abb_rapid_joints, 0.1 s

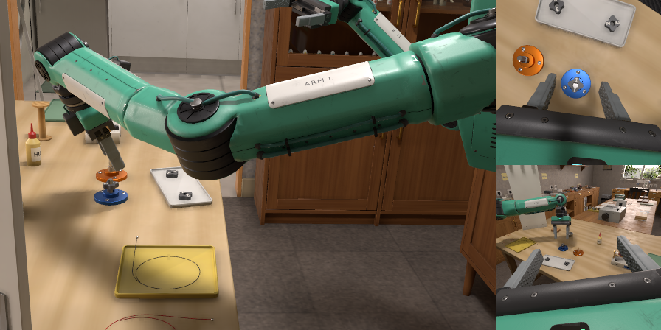R joints 35 36 -8 102 -75 64 -52, 641 -214 1079, 37 93 -7, 92 -36 18, 110. L joints 68 31 -55 55 -94 99 -103, 727 278 850, -17 -38 -91, -84 53 -7, 64. Torso joints 564. Camera -66 1156 1285, 46 -81 -36, -86 -51 5
T_ROB_R: MoveAbsJ [35.4,35.7,-7.7,102.4,-75.2,63.7,-51.7], vmax, fine, tool0;
T_ROB_R: g_MoveTo 110.0;
T_ROB_L: MoveAbsJ [68.1,31.5,-55.0,55.5,-93.8,99.4,-103.2], vmax, fine, tool0;
T_ROB_L: g_MoveTo 63.9;
Set_torso [564.2];

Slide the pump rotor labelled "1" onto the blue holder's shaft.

T_ROB_R: MoveAbsJ [35.4,35.7,-7.8,102.4,-75.2,63.7,-51.7], vmax, fine, tool0;
T_ROB_L: MoveAbsJ [66.2,35.1,-53.4,66.4,-99.1,95.4,-97.0], vmax, fine, tool0;
